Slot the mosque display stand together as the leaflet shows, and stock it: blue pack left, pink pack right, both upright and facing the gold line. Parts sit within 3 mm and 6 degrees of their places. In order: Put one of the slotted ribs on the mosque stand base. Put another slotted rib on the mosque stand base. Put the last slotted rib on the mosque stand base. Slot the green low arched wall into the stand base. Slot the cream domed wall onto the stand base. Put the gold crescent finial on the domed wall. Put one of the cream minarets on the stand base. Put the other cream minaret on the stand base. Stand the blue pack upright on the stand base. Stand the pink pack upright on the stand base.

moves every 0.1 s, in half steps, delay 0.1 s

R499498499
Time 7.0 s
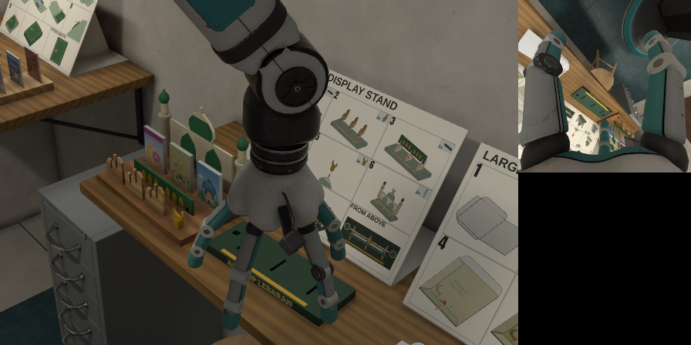C533 R511632399500600500431500572158t500410647i585472647m553573647r447573647l415472647e441498380

B503503500
B512510500
B523518500
B533526500
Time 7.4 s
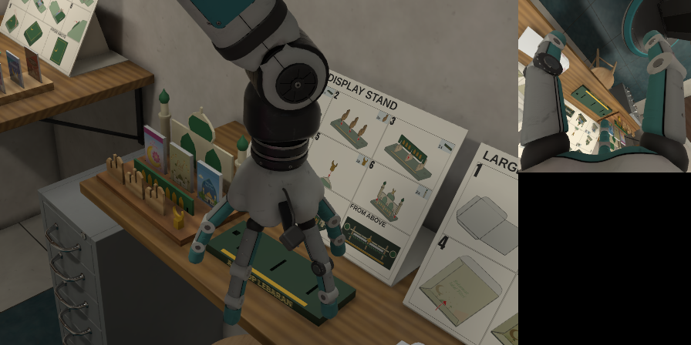C533 R511632404500600500431500573158t500410647i585472647m553573647r447573647l415472647e442498386

B540531500
B543534500
B541533500
B536529500
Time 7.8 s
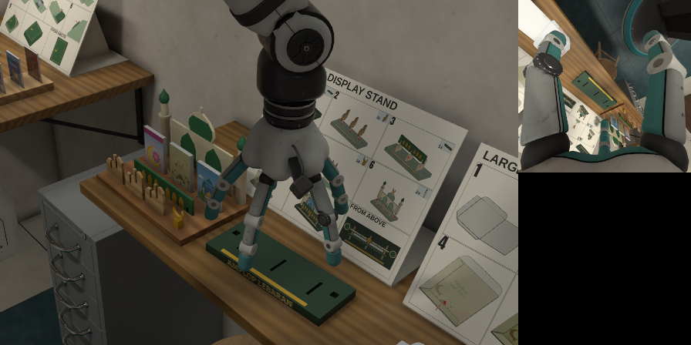C533 R515633429500600500431500572158t500410647i585472647m553573647r447573647l415472647e445498409

B528522500
B518514500
hold
hold
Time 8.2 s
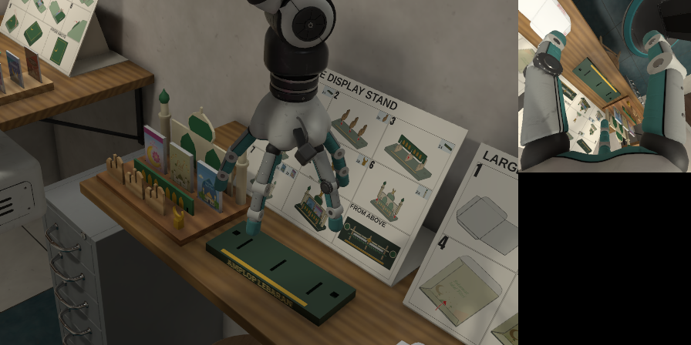C533 R516632440500600500431500572158t500410647i585472647m553573647r447573647l415472647e446498419

hold
hold
hold
hold
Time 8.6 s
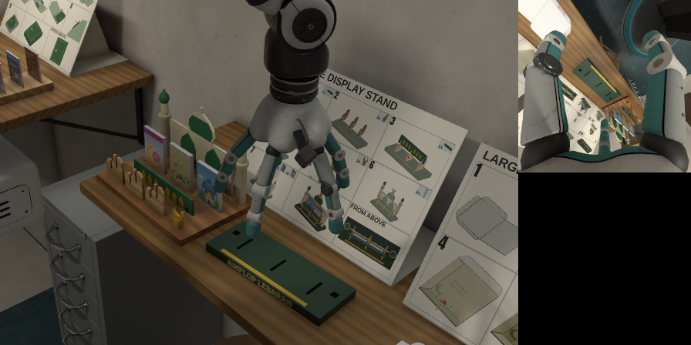C533 R516632438500600500431500572158t500410647i585472647m553573647r447573647l415472647e446498419

hold
hold
hold
Ri505498498l495498498
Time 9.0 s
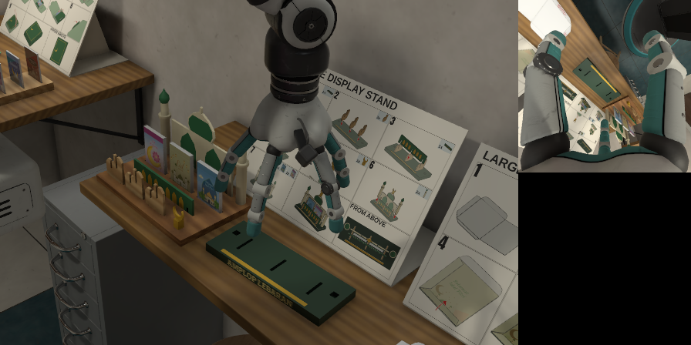C533 R516632439500600500431500572158t500410647i585472647m553573647r447573647l415472647e447498420

Ri514496493l486496493
Ri518494490l482494490
Ri520494486l480494486
Ri515495488l485495489
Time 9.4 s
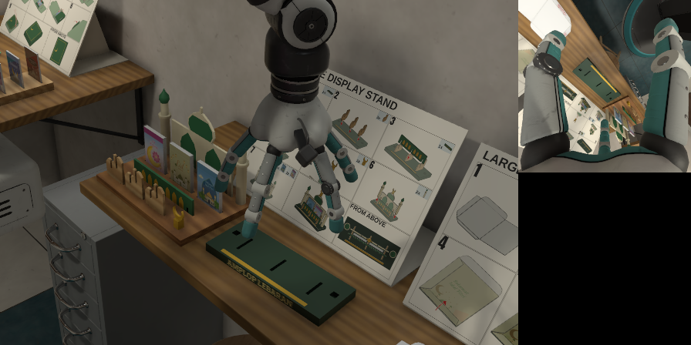C533 R516632439500600500431500572158t500410647i603466637m553573647r447573647l397466637e447498420

Rl490497492
hold
hold
R492500509500506500500t500502500m499498500r501498500
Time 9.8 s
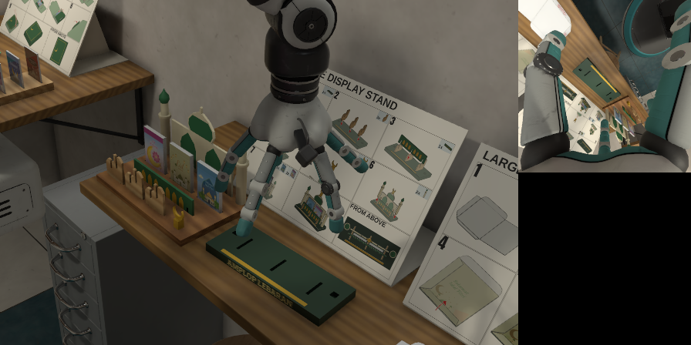C533 R516632439500600500431500572158t500410647i612464630m553573647r447573647l387463629e447498420

R482500522501512499500t500505500m497496500r503496500
R470502537501522499500t500508500m495493500r505493500
R460504553501530499500t500510500m494492500r506492500
R450504566503538497500t500510500m494492500r506492500
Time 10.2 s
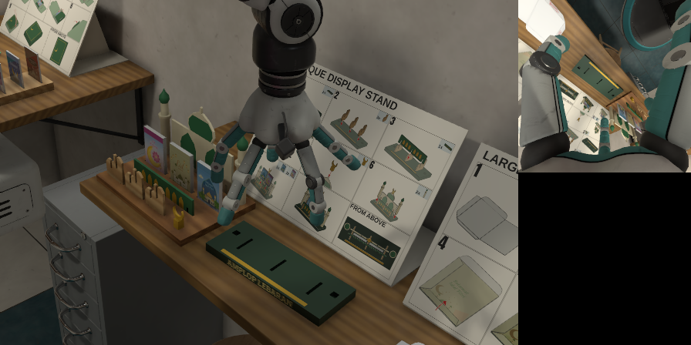C533 R511633447501600500444500583145t500419647i612463629m547565647r453565647l387464629e444497422

R445504575503544497500t500508500m494492500r506492500
R442506578501544496500t500506500m494492500r506492500
R441508579501544496500t500505500m494491500r506491500
R441506579504546496500t500506500m494491500r506491500
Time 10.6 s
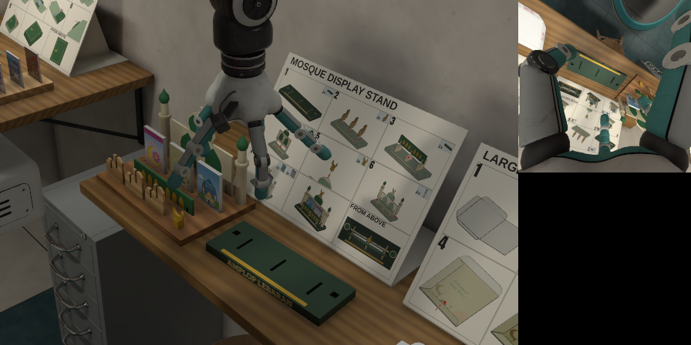C533 R500635462504600500470501595125t500428647i612463629m541556647r459556647l387464629e440496427

R442506578503546497500t500507500m494491500r506491500
R444506576503546497500t500508500m493491500r507491500
R442506578503546497500t500508500m493491500r507491500
R442506578501546496500t500508500m493491500r507491500
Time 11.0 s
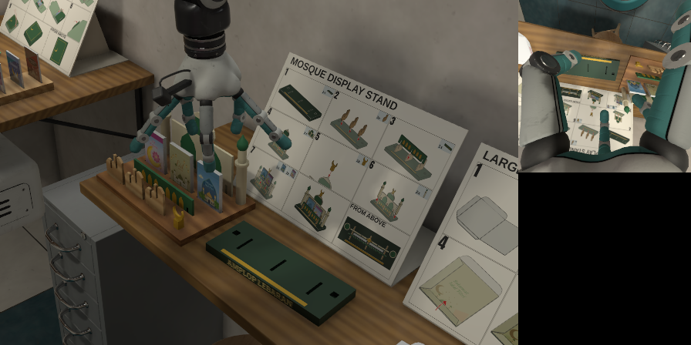C533 R486637482508600499509500600098t500438647i612463629m532544647r468544647l387464629e434497436

R442506578500544497500t500508500m493491500r507491500
R445506578500544497500t500508500m493491500r507491500
R445506578500546497500t500509500m493490500r507490500
R444506576500546497500t500510500m493490500r507490500
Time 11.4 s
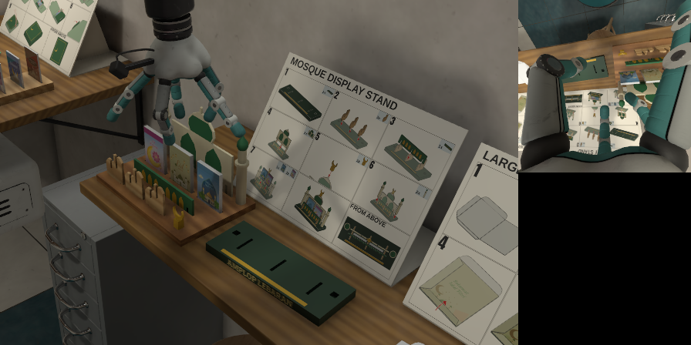C533 R475638498510599495538501592077t500447647i612463629m525535647r475535647l387464629e432499443

R445506575500544497500t500511500m493490500r507490500
R451506569500540497500t500511499m493490499r507491499
R457504559501534499500t500511499m493491499r507491499
R470502540500526500500t500511500m493491500r507491500
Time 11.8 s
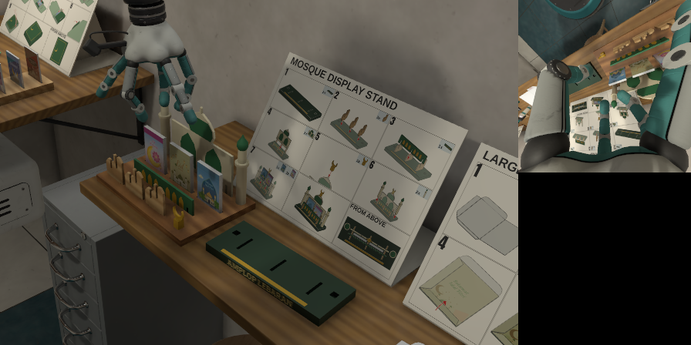C533 R463640514510599491566500576048t500460647i612463629m517523647r483523647l387464629e429503454

R481500523500516500500t500511500m497496500r503496500
R490500510500508500500t500511500m497496500r503496500
Rt500511500m498497500r502496500
Rt500506500m499499500r501499500
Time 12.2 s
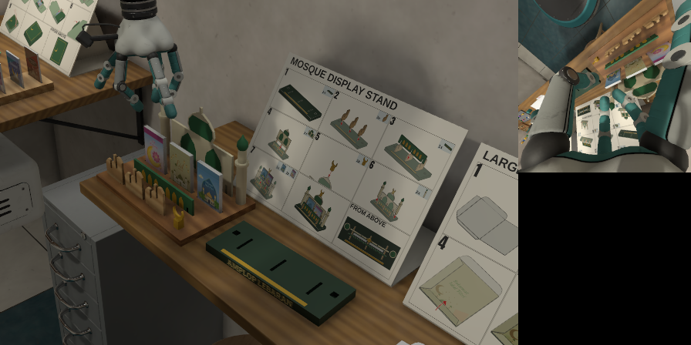C533 R459640520510599489573500568026t500476647i612463629m511516647r488516647l387464629e427506459

Rt500503498i499500501m497495498r503495498l501500501
Rt500501500i501500500m499499500r501499500l500499500
Rt500502500
R500496494t500503499i499500501m499498499r501498499l501500500
Rt500500501i499500500m501500500r499500500l499500499
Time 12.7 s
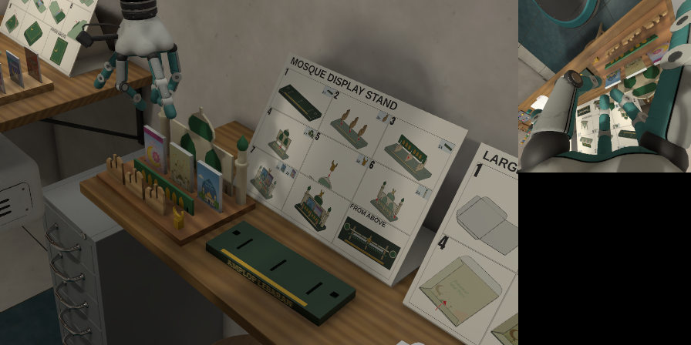C533 R459640519510599489573500568020t500480646i613463629m510514647r490514647l388463630e427506458

Rt500499501m500499500r500500499l499500499
Rt500503499i499500501m498497499r502498499l498500498
Rt500501500i501500499m500501500r500501500l497500498
Rt500502499i501500500m500500499r501500500
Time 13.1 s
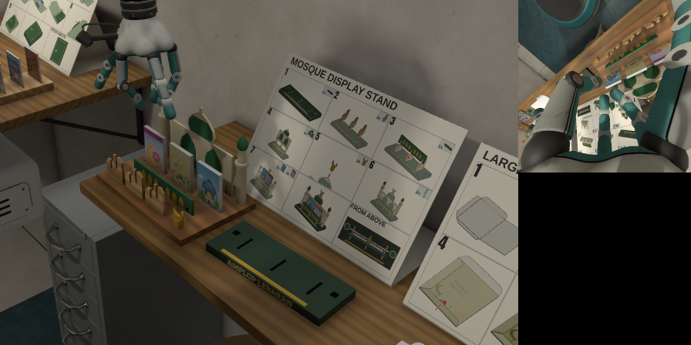C533 R459640519510599489573500568018t500481646i612463629m510513646r490513646l390464632e427506458

R500500497t500500501m501502501r499502501l497499497
R500508497r499501501e500512500
R500522497e500526500
R500534497e500536500
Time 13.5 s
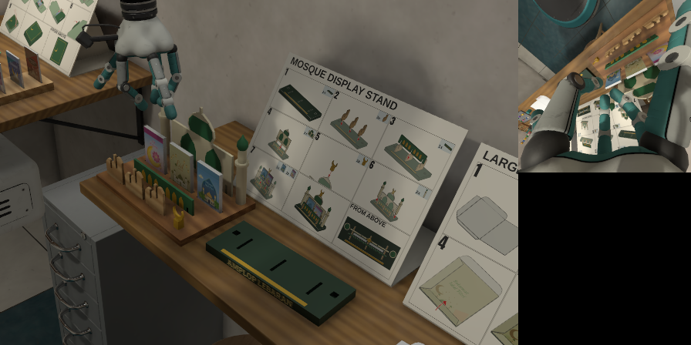C533 R460641519510599490573500568019t500482647i613463629m510514647r490514646l387464629e427507458

R500544497e500542503
R500550497e502546504
R500546497e502546504
R500540497e500542500
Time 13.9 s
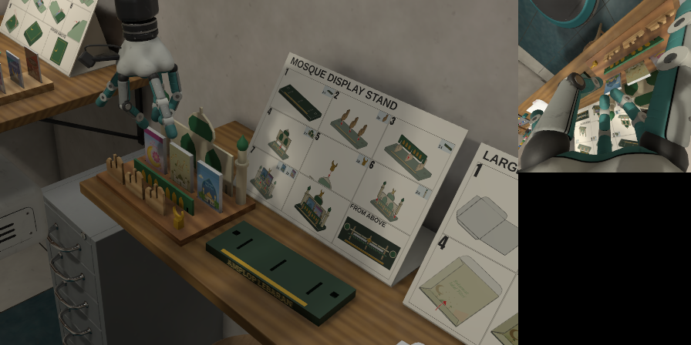C533 R460652519510599489573500568019t500482647i613463629m510514647r490514647l387463629e428518459

R500538494e500540500
R500538494e500540500
R500538497e500540500
R499540499e500542500
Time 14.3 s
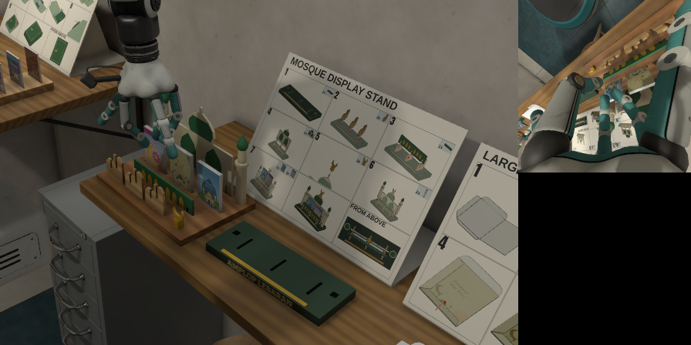C533 R460662519510599489573500568019t500482647i613463629m510514647r490514647l387463629e428527459

R500538497e500542500
R500538497e500542500
R500538497e500542500
R500538497e500542500
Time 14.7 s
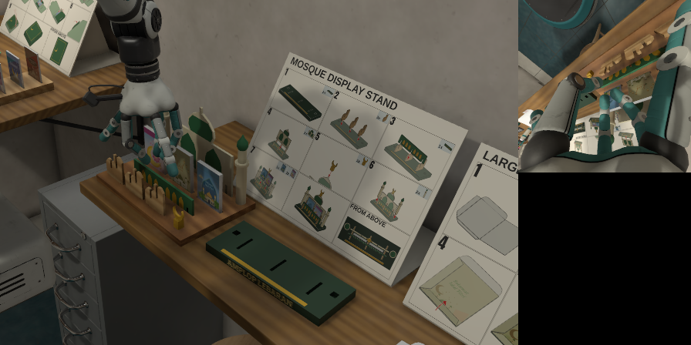C533 R460669519510599489573500568019t500482647i613463629m510514647r490514647l387463629e428534459

R500538497e500542500
R500534497e500540497
R500526497e497534494
R500512497e498520496
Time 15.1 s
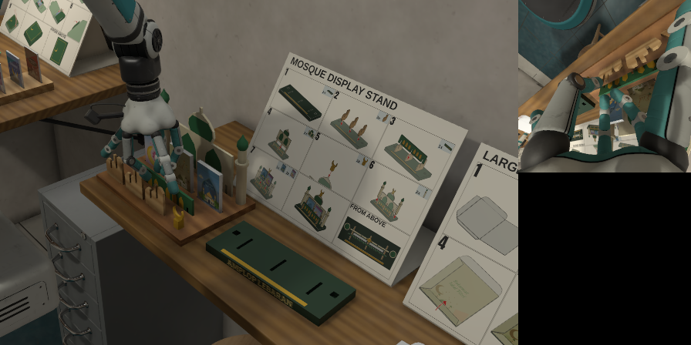C533 R459679519510599489573500568019t500482647i613463629m510514647r490514647l387463629e427545458

hold
hold
hold
hold
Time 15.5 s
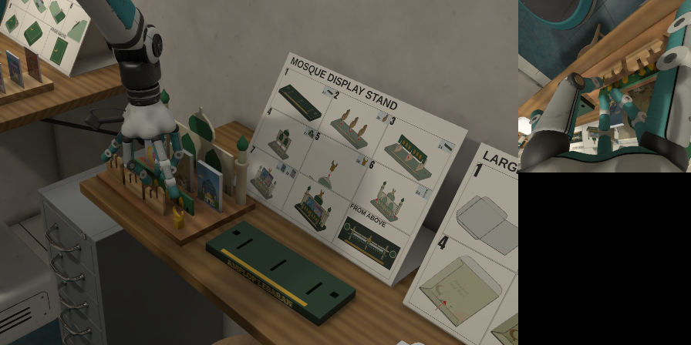C533 R459680519510599489573500568019t500482647i613463629m510514647r490514647l387463629e427546458

R500502497
R500512497
R500526497
R500542500
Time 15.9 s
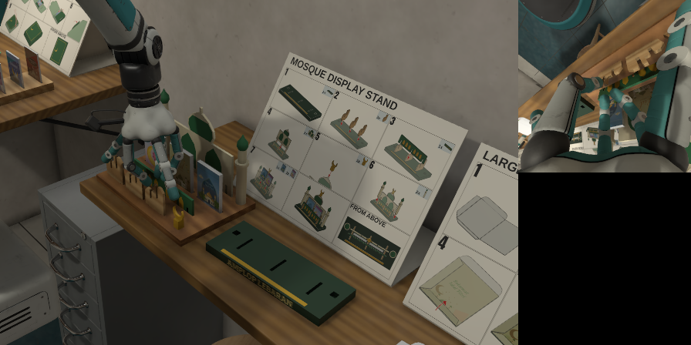C533 R459681519510599489573500568019t500482647i613463629m510514647r490514647l387463629e427546459

R500552500
R500546497
R500532497503500500500
R500516497
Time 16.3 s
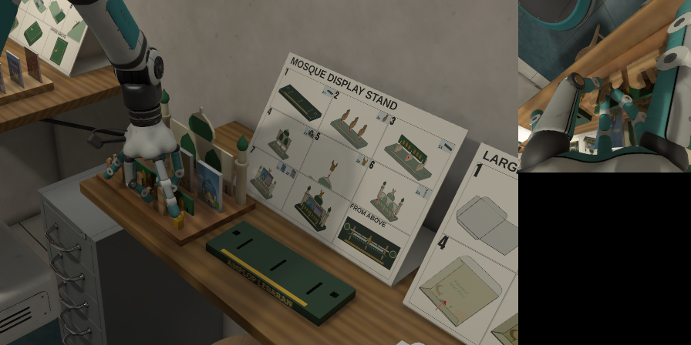C533 R460692519509599489573500568019t500482647i613463629m510514647r490514647l387463629e430552465

hold
hold
Rt500502500m499498500r501498500
Rt500505500m497495500r503496500
Rt500505500m497495500r503496500
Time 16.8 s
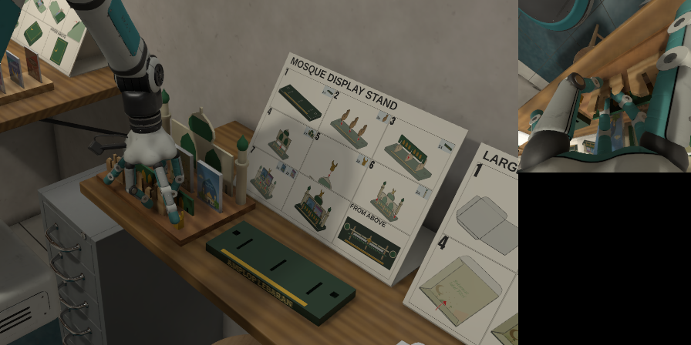C533 R460694519510599490573500568018t500483647i613463629m510514647r490514647l387463629e430552465

Rt500505500m496495500r503495500
Rt500505500m496495500r503495500
Rt500505500m496494501r504495500
Rm495494501r505494501
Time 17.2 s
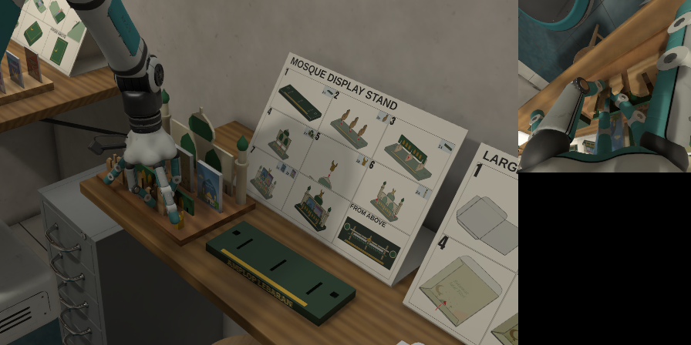C533 R460694519510599490573500568007t500489647i613463629m507509648r493509648l387463629e430552465

Rt500503498m496496497r504496499
Rt500507495i498501502m494493492r505494494l504501503
Rt500512493i495502505m492490490r508491491l506502505
Rt500512493i493502506r508491491l506502505
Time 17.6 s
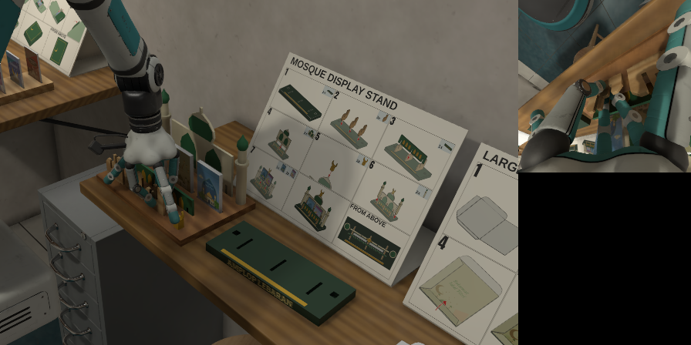C533 R460694519510599490573500568003t500490647i612464630m506507649r493507649l388464630e430552465

Ri493502506l506502505
Ri494502505r507491493l506502505
Ri494502505l506502504
Rl506502504
